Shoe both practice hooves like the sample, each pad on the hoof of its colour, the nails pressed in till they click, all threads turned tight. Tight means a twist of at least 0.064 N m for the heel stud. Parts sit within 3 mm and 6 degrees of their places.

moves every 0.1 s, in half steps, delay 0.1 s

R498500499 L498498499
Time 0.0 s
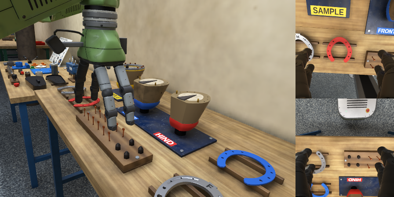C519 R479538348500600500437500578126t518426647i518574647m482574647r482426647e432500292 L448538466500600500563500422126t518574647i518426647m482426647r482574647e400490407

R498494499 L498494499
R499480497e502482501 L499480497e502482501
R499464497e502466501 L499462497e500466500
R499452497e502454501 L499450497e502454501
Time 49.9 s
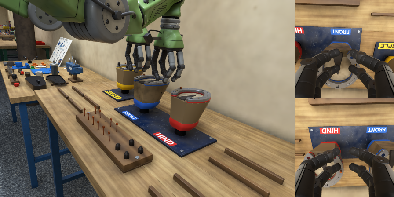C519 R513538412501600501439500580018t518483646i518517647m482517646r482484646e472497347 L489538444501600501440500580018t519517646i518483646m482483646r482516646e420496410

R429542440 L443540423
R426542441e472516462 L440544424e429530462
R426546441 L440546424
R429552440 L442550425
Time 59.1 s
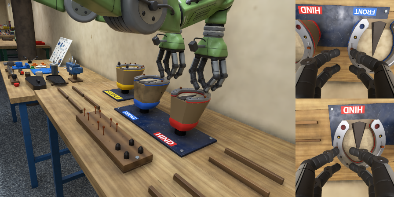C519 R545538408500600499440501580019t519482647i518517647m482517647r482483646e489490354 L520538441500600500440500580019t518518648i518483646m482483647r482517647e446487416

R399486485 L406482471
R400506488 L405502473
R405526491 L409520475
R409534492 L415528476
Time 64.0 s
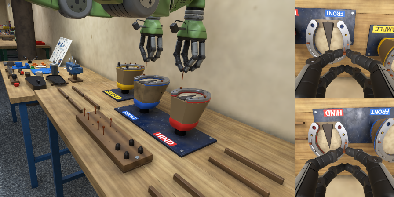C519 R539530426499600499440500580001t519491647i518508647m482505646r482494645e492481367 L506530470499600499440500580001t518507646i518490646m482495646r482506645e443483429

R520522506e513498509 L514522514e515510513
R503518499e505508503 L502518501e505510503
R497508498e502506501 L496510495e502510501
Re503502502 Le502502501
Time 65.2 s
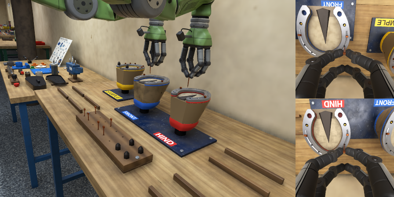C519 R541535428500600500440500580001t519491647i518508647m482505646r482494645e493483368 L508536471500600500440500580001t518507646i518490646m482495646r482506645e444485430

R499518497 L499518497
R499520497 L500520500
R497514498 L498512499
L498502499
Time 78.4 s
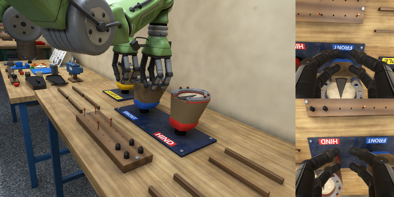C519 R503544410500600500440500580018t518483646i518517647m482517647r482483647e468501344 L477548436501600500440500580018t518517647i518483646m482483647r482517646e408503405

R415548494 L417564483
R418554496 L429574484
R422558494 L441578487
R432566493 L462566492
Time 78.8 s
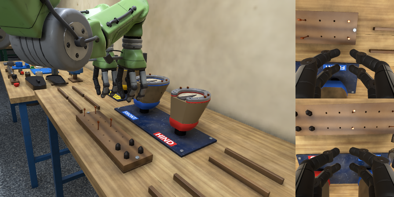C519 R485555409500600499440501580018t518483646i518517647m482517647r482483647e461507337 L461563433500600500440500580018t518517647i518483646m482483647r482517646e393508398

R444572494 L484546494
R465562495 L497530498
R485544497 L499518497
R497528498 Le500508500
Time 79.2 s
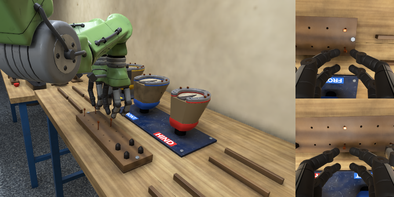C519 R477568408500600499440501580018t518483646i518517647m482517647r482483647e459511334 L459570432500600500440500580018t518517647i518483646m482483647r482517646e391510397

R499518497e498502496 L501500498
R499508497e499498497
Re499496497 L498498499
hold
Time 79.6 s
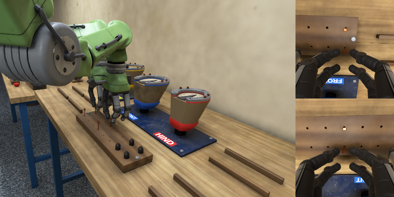C519 R477571408500600500440500580018t518483646i518517647m482517647r482483647e459511333 L459570432500600500440500580018t518517647i518483646m482483647r482517646e391510397

hold
R501498498t500502500i500497500m500497500r500503500 L498502499t500497500i500502500m500503500r500498500
R503498499501498498500t500504500i500495500m500495500r500505500 L497504498t500495500i500504500m500506500r500496500
R501500498m500495500r500505500 Lt500495500i500504500
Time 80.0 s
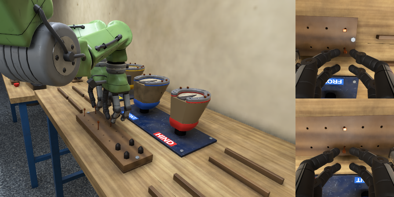C519 R478570408500600500439500579014t518485646i518515647m482515647r482485647e459511333 L459571432500600500440500580014t518514647i518485646m482485647r482515646e391510397

R499500497t500504500i500495500m500495500r500506500 Lt500495500i500504500m500506500r500496500
Rt500504500i500495500m500495500r500506500 Lt500495500i500504500m500506500r500496500
Rt500504500i500495500m500495500r500506500 Lt500495500i500504500m500506500r500496500
Rt500504501i500495500m500495500r500506500 Lt500495500i500505500m500506499r500496500
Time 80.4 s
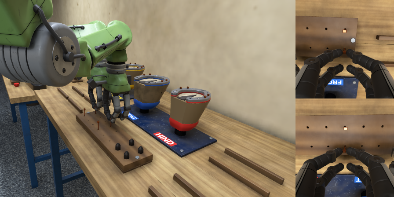C519 R478570408501600500439500579005t518489646i518510647m482509647r482492647e459511333 L459571432500600500440500580004t518509647i518488647m482492647r482511646e391510396

Rt501500500i500499499r500502499 Lt500501500i500500499r500496500
R498494499t500504498i500493497m500494497r500506497 L498494499i500500499r500495500
R498486499t500508495i500487493m500488493r500512493 L499486497t500497499i500503499r500499500
R497474498t500512494i500483492m500484491r500516491 L501474498t500492497i500509497m500508496r500494496
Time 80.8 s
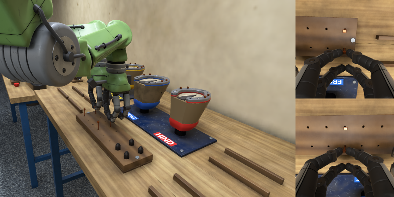C519 R478569408501600500439500579003t519490646i518509646m482506646r482495646e459511333 L459570432500600500440500580005t518509647i518488646m482494647r482508647e391510396

R500462500r500515492 L504460501t500488495i500515494m500514493r500488493
R521442504 L516438508t500487494i500519491m500517491r500484491
R547424512r500515493 L529418517r500485493
R567422519 L545416530
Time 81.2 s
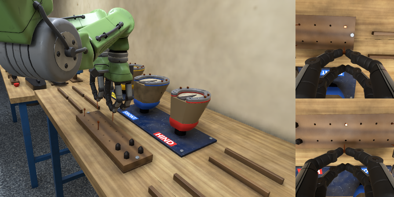C519 R482558409501600501439500579001t519491646i518508646m482506646r482495646e460508336 L462558434500600500440500580001t518507646i518490646m482496646r482507645e395507399

R579430522e517484528 L558424539i500518492e573480539
R585438524 L565432546t500489495
R588442523 L569436548
R588442523 L570440550
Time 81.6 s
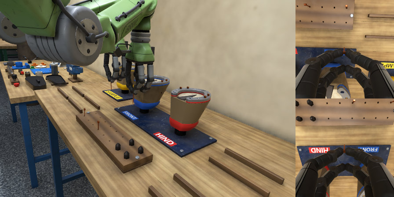C519 R500544414500600500439500579001t519491646i518508646m482506646r482495646e468502347 L476543444500600500440500580001t518507647i518490646m482496646r482507646e411501408

R588446523 L570446550
R591450522500502500500 L575450550
R593454524 L576456551
R597460524e559442545 L579464555e546478528
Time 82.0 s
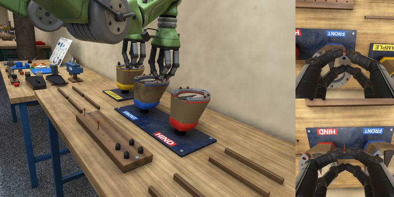C519 R519534420499600500440500580001t519491646i518508646m482506646r482495646e479493358 L492533455499600499440500580001t518507647i518490646m482496646r482507646e428492418

R599466525 L582470557e581458552
R599478525 L585482557
R594492525 L580496553
R576506520 L562512544
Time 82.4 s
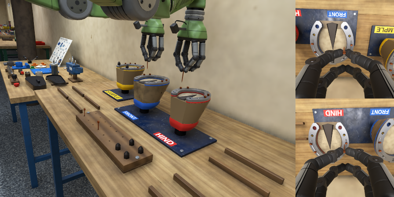C519 R541529426499600500440500580001t519491646i518508646m482506646r482495646e493482367 L509529467499600499440500580001t518507647i518490646m482496646r482507646e445483429

R550518512 L540522530
R521522504 L518522512
R503518499 L502518501
L495512497
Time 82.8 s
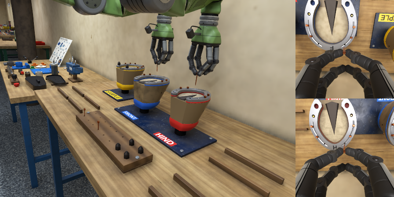C519 R548533428499600500440500580001t519491646i518508646m482506646r482495646e498480369 L515533472499600499440500580001t518507647i518490646m482496646r482507646e450481432

R497502498
hold
hold
hold
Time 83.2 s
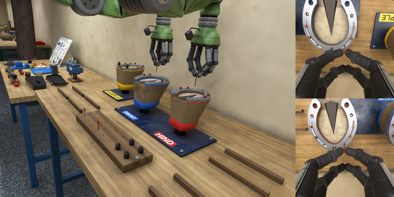C519 R548534428500600500440500580001t519491646i518508646m482506646r482495646e498480369 L515534471500600500440500580001t518507647i518490646m482496646r482507646e449481432

Rt499510495i501484493
Ri501484493
R497502498i501484493 L494500498
R498506499i501484493 L492506497
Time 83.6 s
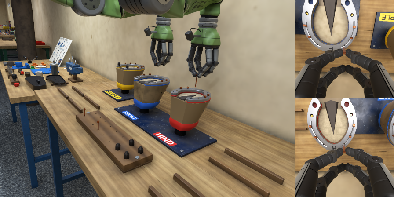C519 R548534428500600500440500580001t518491646i518508646m482506646r482495646e497480369 L515534472500600500440500580001t518507647i518490646m482496646r482507646e449482431

R499510497i501484493 L495512497
R499514497i501484493 L498516499
R499520497i501484493 L500520500
R497518498i501484492 L498518499
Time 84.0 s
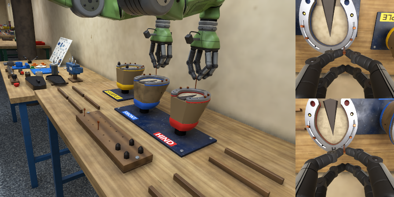C519 R548538428500600500440500580001t518491646i518508646m482506646r482495646e498481369 L515538472500600500440500580001t518507647i518490646m482496646r482507646e449483431

R497508498
hold
hold
hold
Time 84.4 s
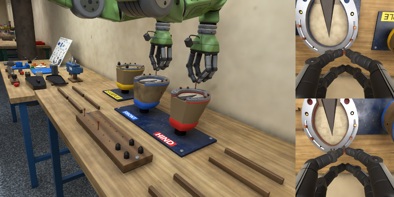C519 R548539428500600500440500580001t518491646i518508646m482506646r482495646e497482369 L515539472500600500440500580001t518507647i518490646m482496646r482507646e449483431

hold
R498508496t500508497i501488495m500489495r500511495 L499510497t500491496i500514494m500512494r500489495
R498518496t500503499i500496498m500496498r500504498 L501520498t500497499i500505499m500504499r500496499
R498522496t500499500i500501500m500501500r500499500 L501522498t500501500i500499500m500499500r500501500
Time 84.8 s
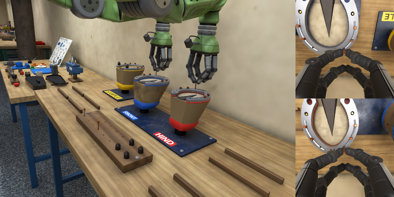C519 R548541428500600500440500580002t518490646i518508646m482506646r482495646e497482369 L515542472500600500440500580002t518507647i518490647m482496646r482508646e449484431

R499516497t500499500i500501500m500501500r500499500 L501514498t500501500i500499500m500499500r500501500
R497510498t500498500i500501500m500502500r500498500 L498510496t500502499i500498499m500498499r500502499
R497506498t500498500i500502500m500502500r500498500 L498504496t500502499i500498499m500498499r500502499
R497496498t500494500i500507500m500507500r500493500 L498496496t500506500i500495500m500493500r500505500
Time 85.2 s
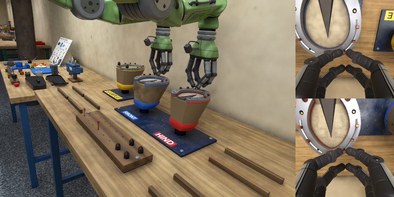C519 R548544428500600500440500580007t518488646i518510647m482509646r482493646e497483369 L515544471500600500440500580006t518510646i518487646m482494646r482510645e449484431

R496486499m500507500r500491500 L501488496t500507500i500494500m500490501r500507501
R490482508t501497500m500506500 L506484487i500496500m500491501
R486486514500502500500m500504501 L512486479t500503500i500499500
R487494515 L512494479m500497500
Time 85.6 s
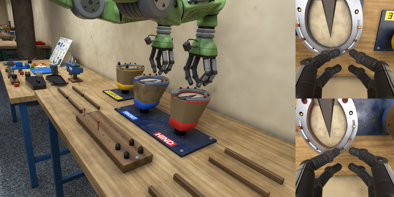C519 R547541430500600500440500580018t518483646i518517647m482516646r482484646e497482370 L517542469500600500439500580018t518517646i518482646m482485647r482516646e450483430

R490504508 L506502487
R494516501 L500514493
R498522499 L498524496
R498530496t499499501 L498532496
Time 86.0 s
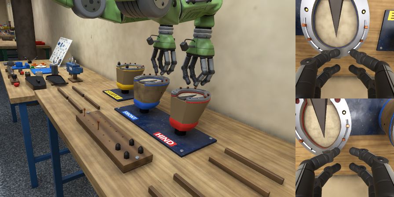C519 R546543431500600500440500580017t519484646i518517647m482517647r482484646e497482371 L518543468500600501440500580018t519517646i518483646m482483646r482517646e451483430

R498534499500500500500 L498536496
R498516499 L499520497
R497496501t500498503 L499498497
R496482499t500497503 L498482496t501501502
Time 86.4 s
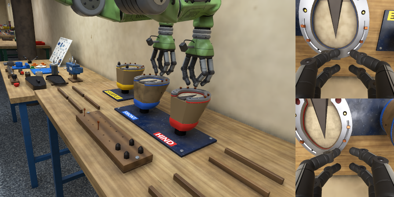C519 R545543431500600499440501580017t518484646i518517647m482517647r482484646e497481371 L518543468499600500440499580018t518517646i518483646m482483646r482517646e451482430

R484468494 L489466491
R450462478t500500499 L460450473499500497500
R416466463 L429450455
R399484456 L413468444t500499499
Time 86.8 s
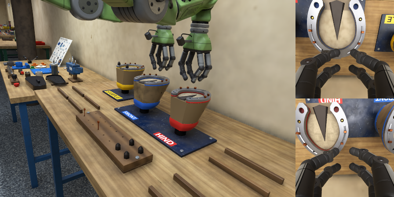C519 R537537428500600500440500580019t518483647i518517647m482517647r482484646e490487366 L512535464500600500440500580019t519518647i518483646m482483646r482517646e444486426

R397500460 L409492441
R402516463 L413514444
R408524465r500499500 L416526449
R408530465 L416534449e421540457
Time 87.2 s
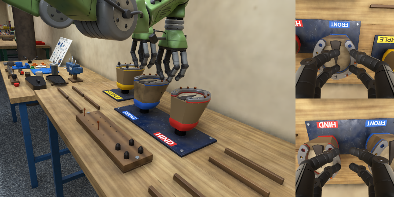C519 R516538420501600501440500580018t518483646i518517647m482517647r482484646e477496355 L493536452501600500440500580018t519517646i518483646m482483646r482517646e427494416

R406532464e446528447 L416538446e421542457
R405534463 L416542446
R406536464499498502500 L416546446
R409542463 L418550447
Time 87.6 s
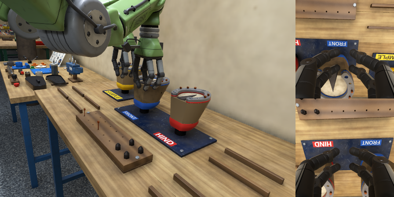C519 R497546412501600500440500580018t518483646i518517647m482517647r482483646e466502344 L476544441501600500440500580018t519517646i518483646m482483646r482517646e409502406

R412546465 L422552450
R414550466 L426556453
R416552468 L427560454
R422560469 L431564456
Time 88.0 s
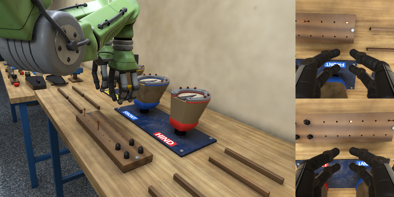C519 R479556405500600500440500580018t518483646i518517647m482517647r482483646e458508332 L460556431500600500440500580018t519517646i518483646m482483646r482517646e392506397

R430564472 L437566460
R455556482 L457558474
R480542491 L482544488
R496528499 L498528496
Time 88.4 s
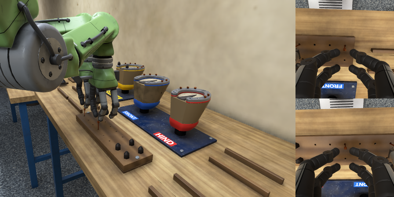C519 R468568401500600500440500580019t518483646i518517647m482517647r482483646e456512326 L450568425500600500440500580018t519517646i518483646m482483646r482517646e381508392

R500518500 L502518501
R501508498
L498502499
hold
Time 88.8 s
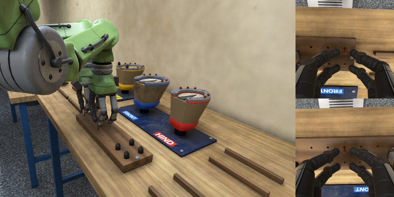C519 R468570401500600500440500580019t518483646i518517647m482517647r482483646e456512325 L451571426500600499440500580018t519517646i518483646m482483646r482517646e381508392

hold
R501500503501498498500t500502500i500497500m500497500r500502500 L501500498t500498500i500502500m500502500r500498500
R502502504t500505500i500494500m500494500r500504500 L504502498t500496500i500504500m500505500r500496500
Lt500496500i500504500r500496500
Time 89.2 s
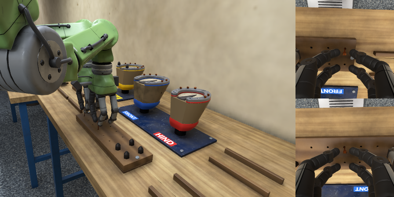C519 R469570402501600500439500579014t518485646i518515647m482515647r482484646e456512326 L451571425500600500440500580015t519515646i518484646m482485646r482515646e382508392

Rt500505500i500494499m500494499r500504500 Lt500496500i500505500m500505500r500496500
R500500500t500505500i500494499m500494499r500504500 Lt500496500i500505500m500505500r500495500
Rt500505500i500495500m500495500r500504500 L498498499501498498500t500496500i500505500m500505500
Rt501500500i500501500m500496500r500504500 Lt500496500i500505500m500505500r500495500
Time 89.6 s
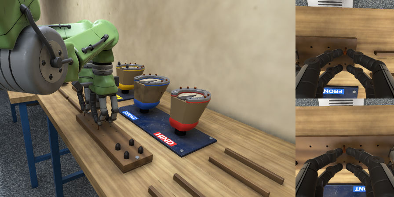C519 R469571402501600500439500579004t518490647i518510647m482508646r482489646e456512326 L451571425500600500439500579005t519510646i518489647m482491647r482510646e381508392

Rt500499500i500501500m500496501r500504501 L498498499500500500500t500501500i500501500m500505500r500495500
R499494497m500497500r500504500 L499494497t500501500m500504500r500495500
R499486497r500505500 L499486497t500496498i500506497m500504498r500496498
R499474497t500505498i500493498m500494497r500506497 L498474499t500491497i500512495m500510495r500491495
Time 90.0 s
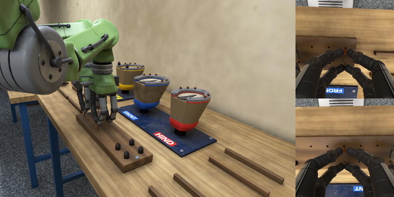C519 R469569402501600500439500579006t518489647i518511647m482506647r482492647e456512326 L451570425500600500439500579004t519511647i518490647m482494647r482507647e381508392

R502464497t500510496i500487494m500487493r500512494 L502462501t500487495i500517492m500516491r500485492
R522446500t500513494i500482491m500482490r500516491 L520442509i500517492r500485492
R547434505i500483492m500483491 L545426518i500517492
R567434511i500484493 L567424526
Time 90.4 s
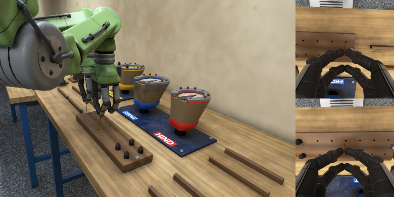C519 R473559402501600501439500579001t518491646i518508646m482504646r482493646e457510328 L455558427501600500439501579001t519509646i518491646m482495646r482506646e386506395

R578442514t500511495 L578432531
R585448514 L583438531
R586450512 L584440532
R584452511 L583442531e592476542
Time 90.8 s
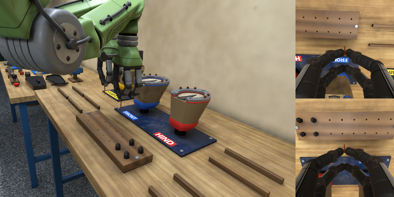C519 R491547405500600500439500579001t518491646i518508646m482504646r482493646e462505336 L472545434500600500439500580001t519509647i518492646m482495646r482506646e405501403

R585454514 L584442532
R585456514 L586446534
R588458513 L588450535
R590462512e527484525 L589454536e585448538
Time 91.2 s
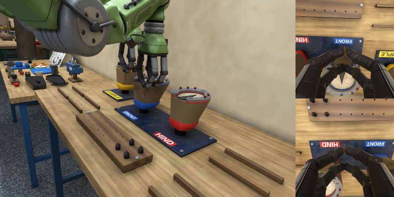C519 R509538408500600500439500579001t518491646i518508646m482504646r482493646e471498345 L491534442500600499439500580001t519509647i518492646m482495646r482506646e424494412

R590464512 L589458536e585450538
R590466512e557456541 L593466538e549476521
R592468514 L595476537
R592474514500502500500 L597492539
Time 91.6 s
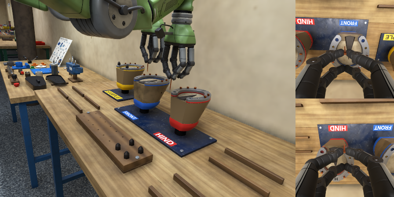C519 R529531411500600500439500579001t518491646i518508646m482504646r482493646e482490354 L511527450500600499439500579001t519509647i518492646m482495646r482506646e442484420

R592480514 L591508537
R595490513 L566526527
R589498514 L539532517
R570508511 L516530506
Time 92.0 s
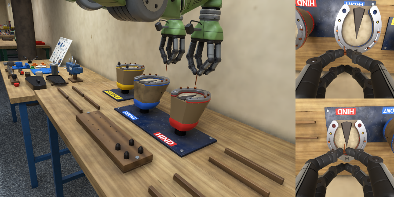C519 R550529415499600499440500580001t518491646i518508646m482504646r482493646e496482361 L526531456499600499439500579001t519509647i518492646m482495646r482506646e456477425

R546518507 L502522501
R522520500 L497512498
R506518499
hold
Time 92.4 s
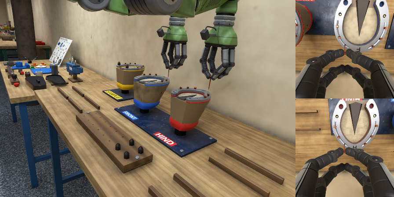C519 R557533416499600500440500580001t518491646i518508646m482504646r482493646e501481363 L527534456500600500439500580001t519509647i518492646m482495646r482506646e456478425

R496504499501500498500
hold
hold
R498498499
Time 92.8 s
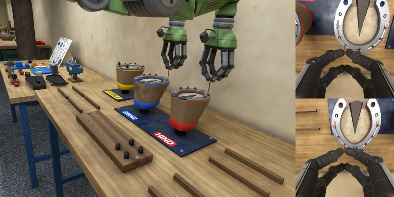C519 R557534416500600500440500580001t518491646i518508646m482504646r482493646e500482363 L527534456500600500439500580001t519509647i518492646m482495646r482506646e456478425

hold
R498498499 L496498499
R500500500 L493502500
R499504502 L493506500
R499510502 L496510499i500516493
R498514499 L498514499t500488494
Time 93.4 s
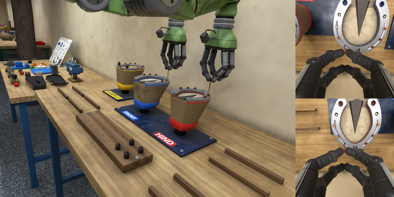C519 R557535416500600500440500580001t518491646i518508646m482504646r482493646e501482363 L526535457500600500439500579001t519509647i518492646m482495646r482506646e455479425

R497520498 L498520499
R497516498 L497518498
R497508498
hold
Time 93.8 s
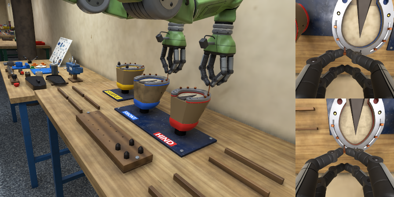C519 R557539416500600500440500580001t518491646i518508646m482504646r482493646e500483363 L526539457500600500439500579001t519508646i518491647m482495646r482506646e455480425

R497498498
hold
hold
R497508498t500508497i500488495m500487494r500512495 L497510498t500492496i500513494m500511495r500489495
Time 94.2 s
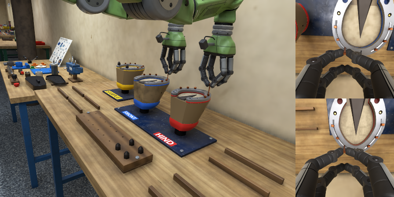C519 R557539416500600500440500580001t518491646i518508646m482504646r482493646e500483363 L526539457500600500439500579001t519508646i518491647m482495646r482506646e455480425

R497518498t500503499i500496498m500496498r500504498 L497520498t500497499i500505499m500504499r500496499
R495520497t500499500i500501500m500501500r500499500 L497522498t500501500i500499500m500499500r500501500
R497516498t500499500m500501500r500499500 L497516501t500501500m500499500r500501500
R497512498t500498500i500501500m500502500r500498500 L498510499t500502499i500498499m500498499r500502499
